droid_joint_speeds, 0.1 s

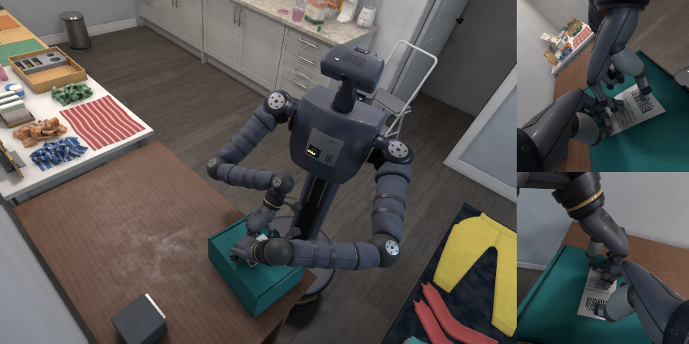R joints 51 18 -64 122 21 -111 105, 473 -7 159, 11 31 -94, 88 -46 -6, 32, tips 15 23 125, 24 70 125, 7 70 125, -10 40 66, -22 39 60. L joints 74 19 -73 75 -79 73 128, 542 -16 154, 0 0 -100, 21 98 1, 13, tips 15 -33 125, 21 -61 125, 4 -61 125, -13 -62 122, -27 -64 109. Torso joints 703. Base. Camera 993 201 1057, -63 -32 -71, -55 83 11

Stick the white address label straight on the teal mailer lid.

[-0.01, -0.01, -0.02, -0.05, -0.03, 0.05, 0.00, 0.67, 0.000, 0.000, 0.000, 0.000, 0.000, 0.000, 0.000, 0.000, 0.000, 0.000, 0.000, 0.000, 0.000, 0.000, 0.000, 0.00, 0.00, 0.00, 0.00, 0.00, 0.00, 0.00, 0.88, 0.000, 0.000, 0.000, 0.000, 0.000, 0.000, 0.000, 0.000, 0.000, 0.000, 0.000, 0.000, 0.000, 0.000, 0.000, 0.000, 0.000, 0.000, 0.00]
